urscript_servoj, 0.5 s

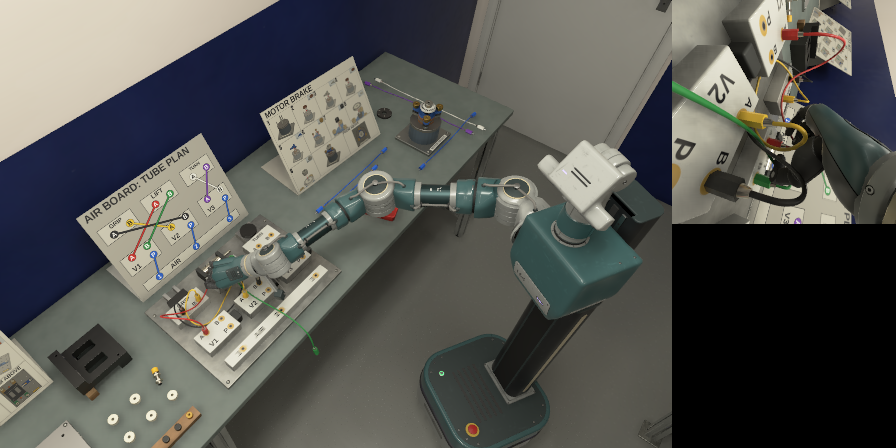R joints 80 37 -94 49 31 -43 14, 789 -415 887, 20 -74 -64, 97 26 1, 20, tips 17 22 107, 17 69 108, 6 44 75, -10 40 65, -22 40 58. Torso joints 653. Base. Camera 773 425 2100, -23 -57 -79, -93 37 0
servoj([1.3881, 0.6407, -1.6435, 0.8562, 0.5406, -0.7520, 0.2365])
rq_move(201)
set_thumb([0.017, 0.022, 0.107])
set_index([0.017, 0.069, 0.108])
set_middle([0.006, 0.044, 0.075])
set_ring([-0.010, 0.040, 0.065])
set_little([-0.022, 0.040, 0.058])
set_torso([0.653])
set_base([0.000, 0.000, 0.0000])

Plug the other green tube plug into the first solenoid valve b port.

servoj([1.5742, 0.8055, -1.6869, 1.3444, 0.4976, -1.0075, 0.2323])
rq_move(210)
set_thumb([0.017, 0.025, 0.106])
set_middle([0.006, 0.044, 0.074])
set_ring([-0.010, 0.040, 0.066])
set_little([-0.021, 0.039, 0.060])
set_torso([0.651])
set_base([0.000, 0.000, -0.0001])
